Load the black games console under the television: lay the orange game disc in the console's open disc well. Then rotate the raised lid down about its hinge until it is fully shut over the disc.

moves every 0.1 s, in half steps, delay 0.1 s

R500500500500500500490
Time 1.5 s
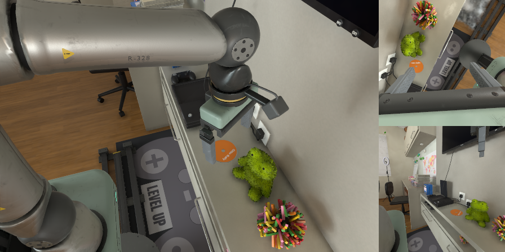C550 R520607324507600497432503427110e430539298

R500516516503502498500
R500540538507504492476
R502562557511504488500
R502574570514504486487
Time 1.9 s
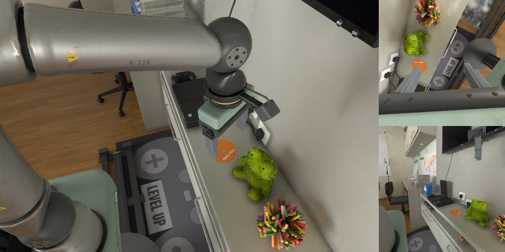C550 R520613330511599500431508428086e430539299

R503578574514506486500
R502578576514508486486
R502580576516508485500
R502580576515506483486
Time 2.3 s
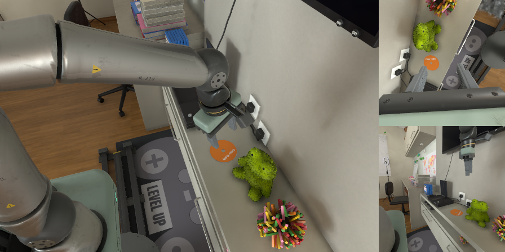C550 R521631347522597510429523434059e434540301

R502578576515506483500
R503578574516506485487
R503578574516506485500
R504578576515506483487
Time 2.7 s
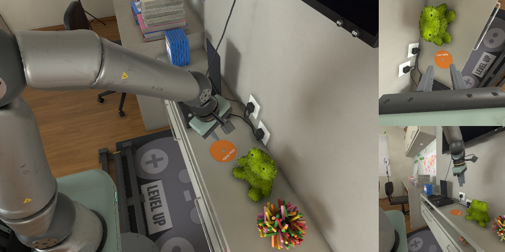C550 R522649363534592519430539441032e442542306

R501570568514506486500
R501558553511504488500
R504548543508504491500
R503546542508504491490
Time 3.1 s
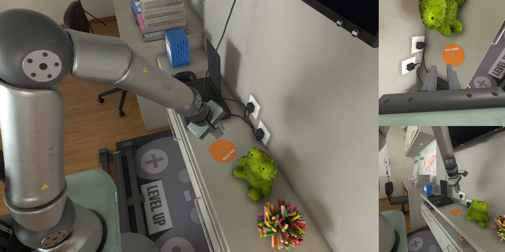C550 R522664377544586526432551447019e449547320

R506550539508504491500
R508554539508504491500
R513558538510504490500
R518572539511504488500
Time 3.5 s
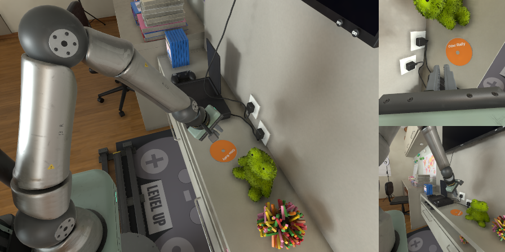C550 R524676386550581530434558453008e445555342

R526586538513506487492
R532596533513506484500
R533594525512506486500e501618594
R532580515510504490500e513598561
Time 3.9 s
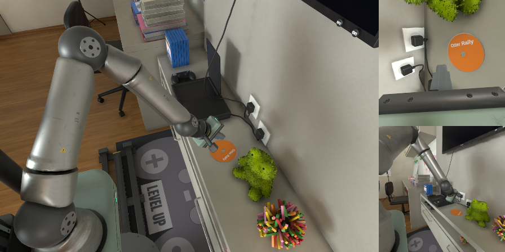C550 R530695394559573535439569461000e441576368

R526562507508504494500
R512534503
R503510500502500499500
hold
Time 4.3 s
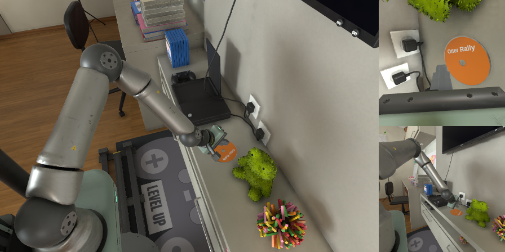C550 R534705396563569537441573466000e443593378

hold
R503524500
R507544502
R508548504
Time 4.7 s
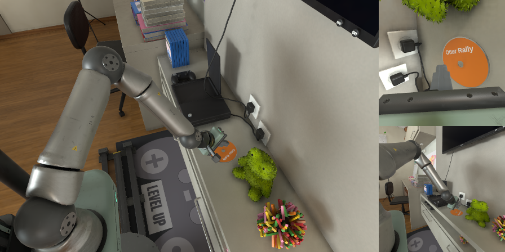C550 R535709396563568537441573466000e444595379

R507538502
R504528502
R499520498
R482510494
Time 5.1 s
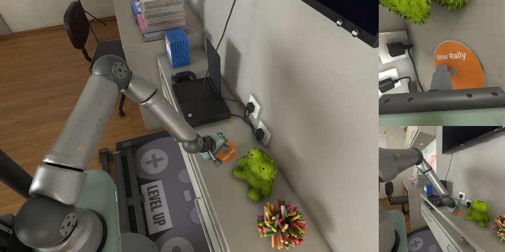C550 R536717396563568537441573466000e446603381

R467504491
R460504488
R460504488498500501500
R457504488
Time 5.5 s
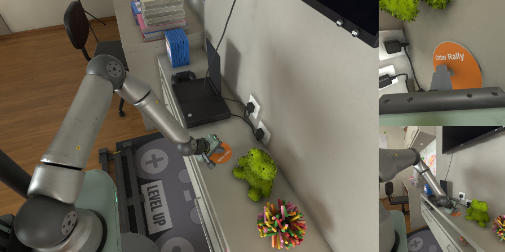C550 R530717394564568537441574466000e442603383

R457504488498500501500
R459504487
R459504487
R457504488
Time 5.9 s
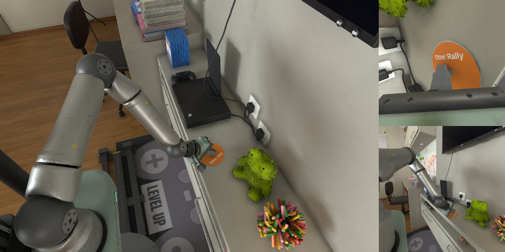C550 R521717392564568537442574466000e435603384

R460504488
R461504490
R464504490
R477504493
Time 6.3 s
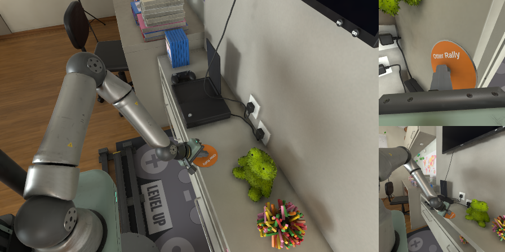C550 R513717390564568537442574466000e428602385

hold
hold
R492504496
R485500494
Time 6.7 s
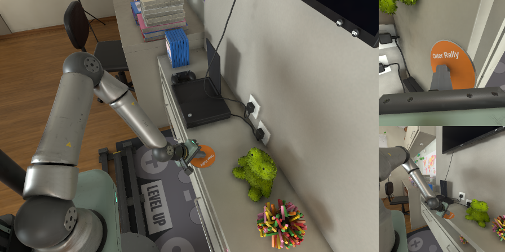C550 R510717389564568537441574466000e426602385

R485484494
R484468493500500500521
R460464478505500493500e445486495
R433476464509500485530e411518504
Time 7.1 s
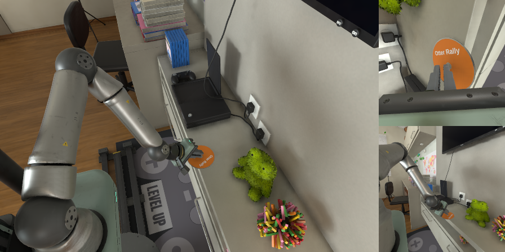C550 R506712387564567537442574466020e423598383

R428498461511500481500e405552512
R441522465511500481500
R479538486507500487500
R515544506504500492500
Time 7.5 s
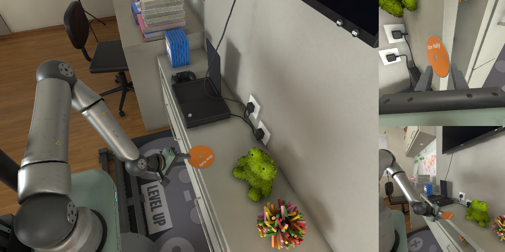C550 R493713380571557542451582471036e404608386

R533534519
R535518521502500499500
R523508512
R507502505
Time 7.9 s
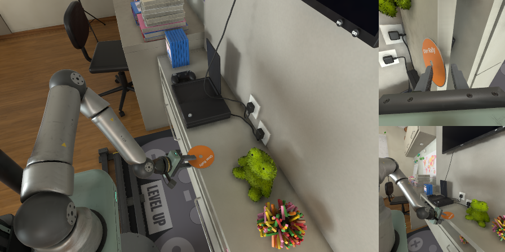C550 R498720383573553543454585473036e407618389

hold
hold
R507486502
R512470503
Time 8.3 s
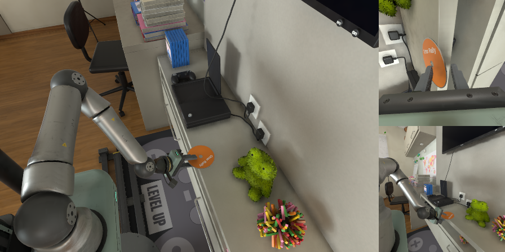C550 R499720384573553543454585473036e408618389

R511458504
R509452505
R511454507
R512460506
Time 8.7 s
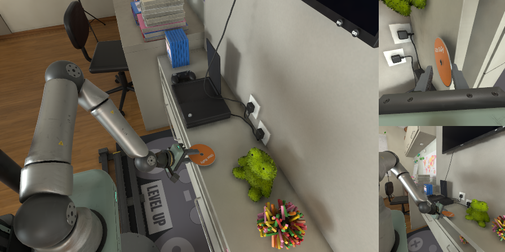C550 R502710385573553543454585473036e409609387

R505476503
R501492502
hold
R501500502500500500464
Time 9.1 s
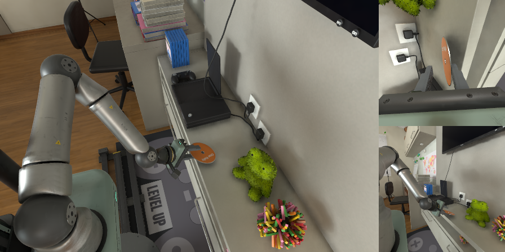C550 R503706385573553543454585473036e410603385

R500500500
hold
hold
R501496502
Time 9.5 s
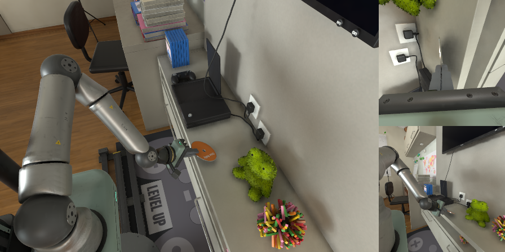C550 R503706385573553543454585473000e410603385

R505470503498502504500
R509438505496502508500
R512416506495502509500
R513408507493504511500
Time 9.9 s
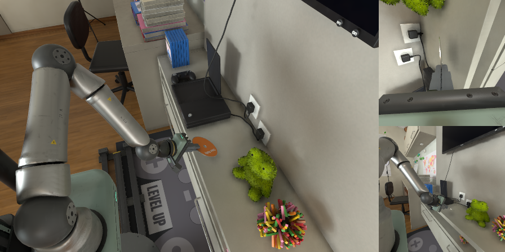C550 R504696386571557541450582472000e411593381

R511418507495502509500
R509440505495502507500
R505468503
hold
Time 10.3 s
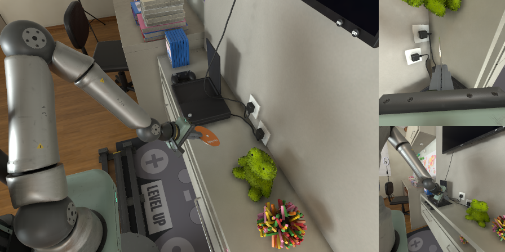C550 R506681387569563537445578470000e413571367

hold
hold
hold
B500505500
B500515500
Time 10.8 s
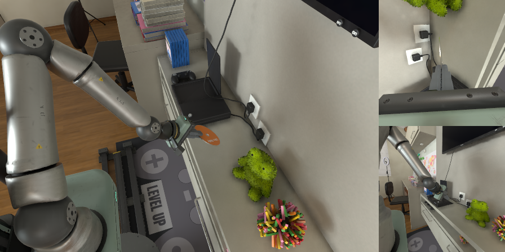C550 R507680387569563537445578470000e413570366

B499526500
B499535501
B499544501
B499551500
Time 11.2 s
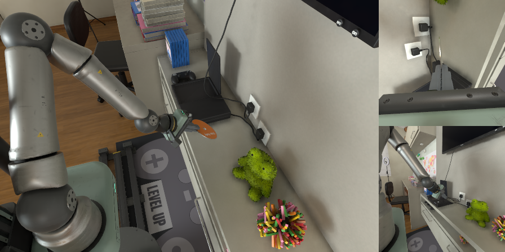C550 R503680397569563537445578470000e410570376

B499557500
B498561501
B499564501
B499565501
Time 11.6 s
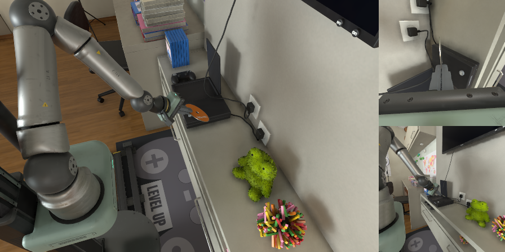C550 R497680418569563537445578470000e402570400

B498565500
B499563500
B499558501
B499552501
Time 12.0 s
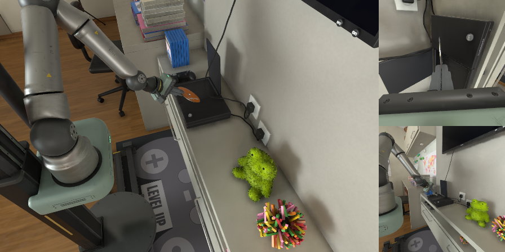C550 R488680450568563537445578470000e394570428

B500546501
B499538500
B499529500
B500519500
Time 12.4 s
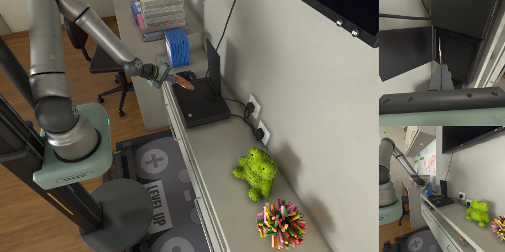C550 R481680470568563537445578469000e388570448

B500509500
hold
hold
hold
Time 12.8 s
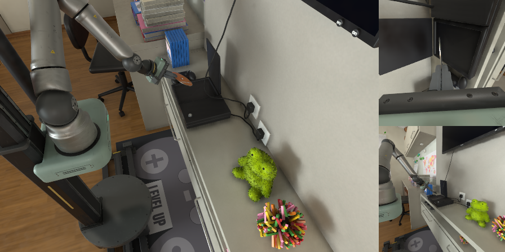C550 R480680475568563537445578469000e386570453

hold
R523508507
R547516517500500503500
R560524521
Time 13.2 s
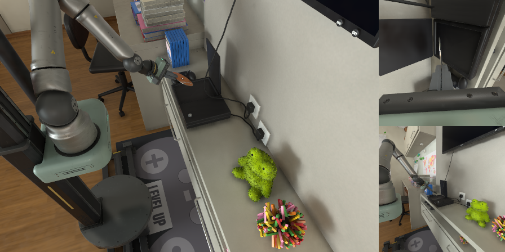C550 R481680475568563537445578469000e388571454

R562530522500500503500
R556540525
R545544521
R528538516
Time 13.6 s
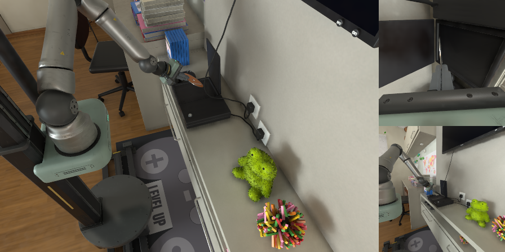C550 R495688480567564537443577469000e401578459

R517530509500500500526
R508516504
hold
hold
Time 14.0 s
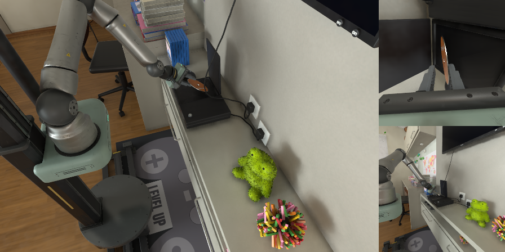C550 R500695483567564537443576469026e406584463

R498502501
R493518498
R487536493
R485544491
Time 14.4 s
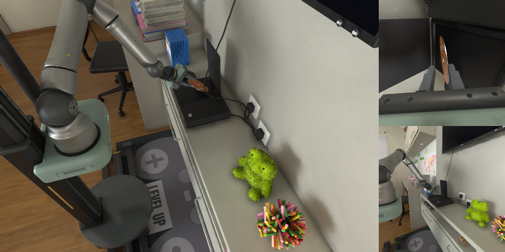C550 R500695483567564537443577469026e406586464

R485542491
R480532488
R475518484
R472508484
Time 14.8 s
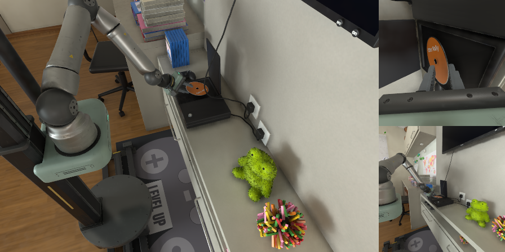C550 R495705480567564537443576469026e404593468

R474504487
R487500493
hold
R500500500
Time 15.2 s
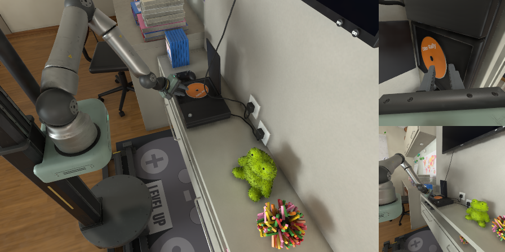C550 R490706478567564537443577469026e401594469

hold
R500494500500502500497
R500468500504506502500
R501438502509512505497
R516416507512518508500
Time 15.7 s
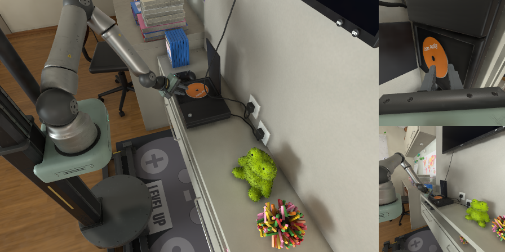C550 R490703478568564536442577471023e401591467

R530408515513522510495
R541406519516524510500
R545408521516526510495
R547410521516526510500
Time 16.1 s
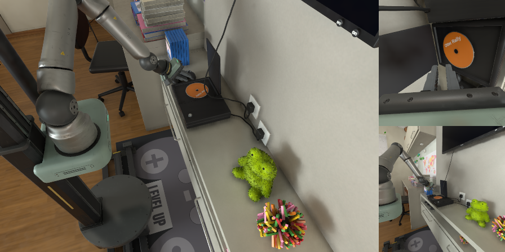C550 R496683481568565532434574490015e402572455

R546410522516524510500
R546410522516524510500
R547410521516524510490
R552414523517526509500
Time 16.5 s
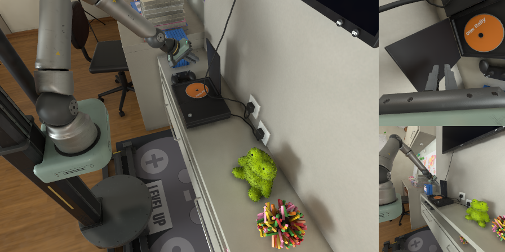C550 R505665484569567528429569509010e404562444

R556422525517526509500
R567444526516524510500
R580468523516524510500
R576500521516524510500
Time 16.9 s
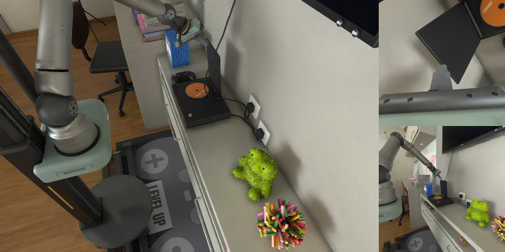C550 R520646490568569523428560535000e409561442

R559524517515520509500
R532540508511514507500
R507544499507510502500
R497526500
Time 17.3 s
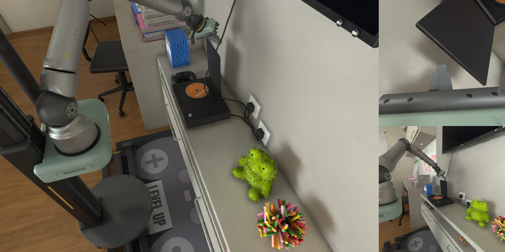C550 R533650493567572519431550552000e420568446

R498508501500500500500
hold
hold
R477502493
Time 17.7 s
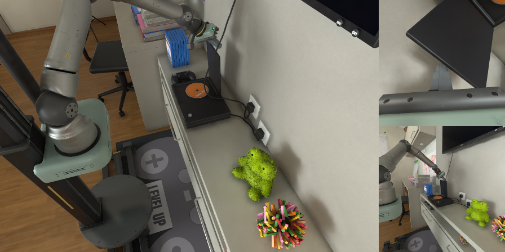C550 R532653493567572519432549554000e420570448

R453504486502500499500
R437508482
R428518478500502497500
R422528476
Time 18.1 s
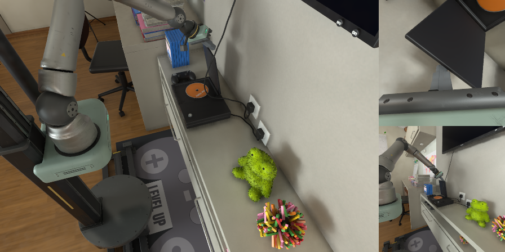C550 R524654491567571520432549554000e413566447

R417536477500500497500
R422544476502500496500
R423550477
R430558479500500497500
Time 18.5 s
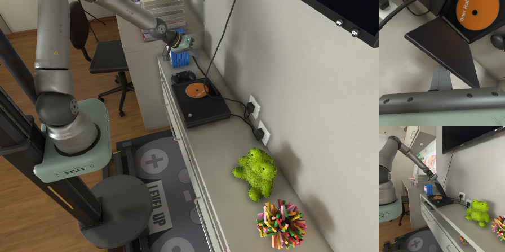C550 R506662486570569520434551555000e399565448

R435564480
R442572482500500497500
R449578484500500497500
R457584488500500497500
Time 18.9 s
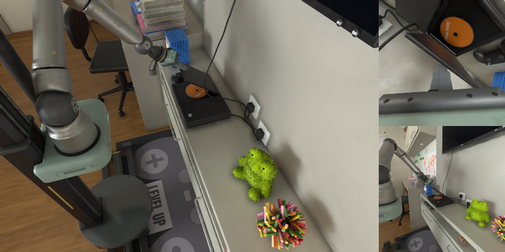C550 R491676481571567520435552555000e390570453

R466584489502500496500
R474576493
R483564495500500497500
R492550499
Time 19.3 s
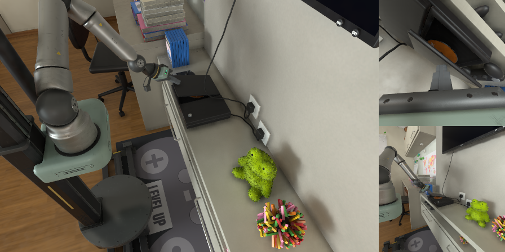C550 R483694479573565521436553556000e386583463

R494538499
R499530498
R499526498
R499516498
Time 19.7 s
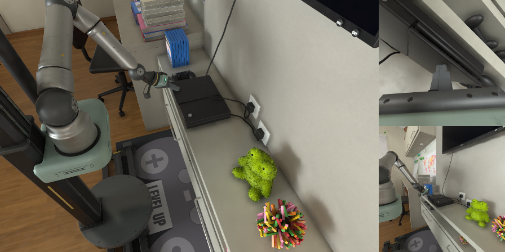C550 R482703479574564521437554556000e387591467

hold
R500504500
hold
R497498500500500500517
R488472497
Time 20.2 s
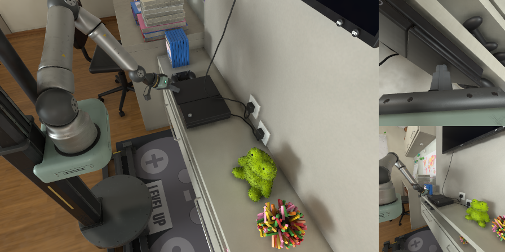C550 R481705479574564521437554556000e387593468

R471446495498498501540
R453428489498500501540
R441426481500500500540
R442438482500500500540
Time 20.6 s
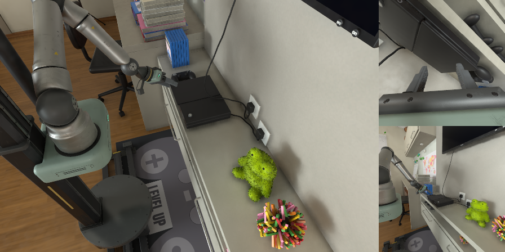C550 R474692477573564521437554555072e379583462

R456454487500502500526
R477476493
hold
hold
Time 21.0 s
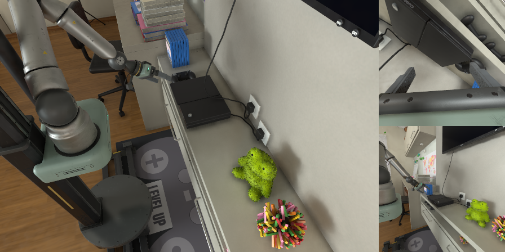C550 R466684474574564521437554556110e367575453

hold
hold
hold
hold
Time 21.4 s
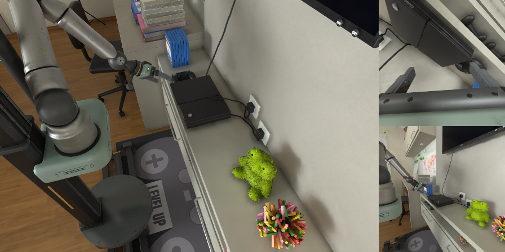C550 R466684474574564521437554556110e367576453

hold
hold
hold
hold
